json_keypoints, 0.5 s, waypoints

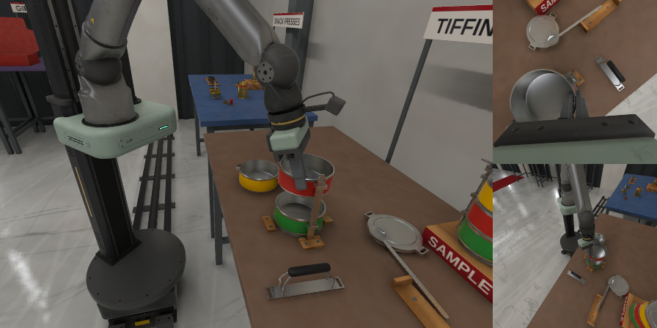R 686 -32 148, 32 5 -95, 15 -99 0, 4. Base. Camera 804 -472 428, -43 76 -48, 86 51 4
{"arm": {"points": [648.0, -38.3, 261.2, 684.4, -20.7, 147.7, 688.1, -44.3, 147.7]}, "base": [0.0, 0.0, 0.000]}

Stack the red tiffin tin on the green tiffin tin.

{"arm": {"points": [648.2, -38.7, 205.7, 685.0, -22.7, 92.2, 688.1, -42.5, 92.1]}}
